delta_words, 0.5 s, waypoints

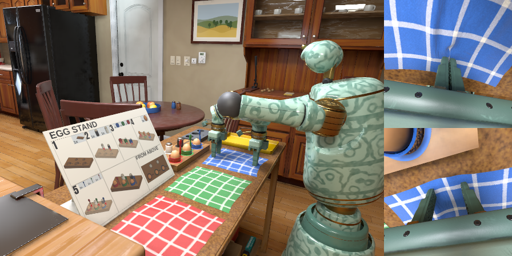R 138 458 1163, 0 100 0, 51 0 86, 46. L 307 459 1060, 0 100 -1, 51 1 86, 2. Base. Camera 1252, 1 28 96, 100 -4 0

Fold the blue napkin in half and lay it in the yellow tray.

R down 4 near 1 tipaway 0 close 7 L down 2 near 1 tipaway 0 close 2
